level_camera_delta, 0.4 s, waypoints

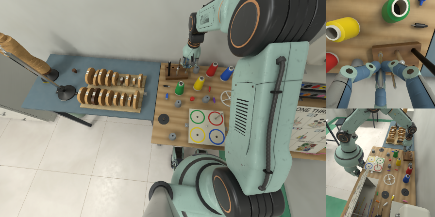R 145 590 505, -1 100 1, -84 -1 54, 2, tips 0 -9 146, 7 4 146, -8 5 146. Base. Camera 740, 0 93 36, 100 0 0

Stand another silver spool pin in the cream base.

R548509401499498499501t500513493i482489487m518490488 B500500500
